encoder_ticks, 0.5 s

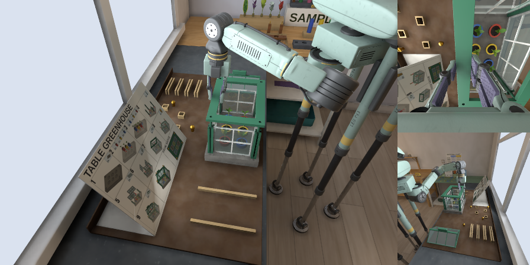R joints -54 114 69 106 -119 -101 -119, 646 -43 219, 1 0 -100, -86 50 -1, 29. Torso joints 617. Base. Camera 939 649 750, -22 -69 -69, -95 33 -2
1431,3348,2831,3257,689,895,689,29,617,0,0,2048

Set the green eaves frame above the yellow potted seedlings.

1432,3342,2840,3264,695,899,687,0,617,0,0,2048
